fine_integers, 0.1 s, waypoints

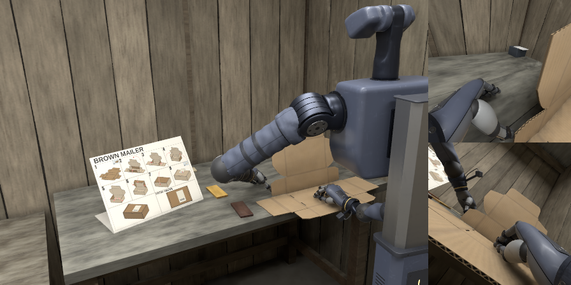R 409 -10 807, 80 26 -54, 51 18 84, 0, tips 15 54 120, 22 58 127, 4 55 127, -13 51 121, -28 49 110. L 566 162 833, 1 -70 -71, -99 8 -9, 84, tips 15 3 124, 20 -95 127, 4 -97 125, -12 -98 122, -28 -98 106. Base. Camera -893 744 1522, 93 -22 -30, -24 -97 -4
40865,-1013,80671,13699,19115,10331,0,1470,5381,12023,2198,5782,12679,372,5472,12675,-1285,5105,12124,-2789,4872,10950,56626,16236,83342,16779,-18859,7814,8402,1505,318,12408,2041,-9482,12729,418,-9687,12532,-1235,-9764,12181,-2804,-9822,10558,0,0,0

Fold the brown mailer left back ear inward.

40848,-993,79198,13767,19346,10233,51,1556,4874,12228,2043,4772,12329,437,4692,12399,-1276,5043,12101,-2787,4868,10950,53837,15386,82842,17225,-18353,8153,6379,1605,-1785,12531,2098,-9348,12798,419,-9167,12531,-1235,-9564,12181,-2804,-9622,10658,-1,-2,6
